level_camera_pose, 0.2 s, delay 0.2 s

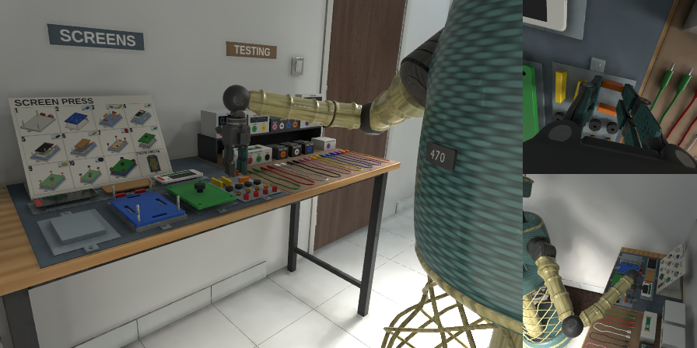R -77 312 1083, 0 100 0, 79 0 61, 35. Base. Camera 349, 1 29 96, 100 -3 0
R481578521500600500579500561035 B500500500

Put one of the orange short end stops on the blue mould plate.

R467571508500600500579500561024
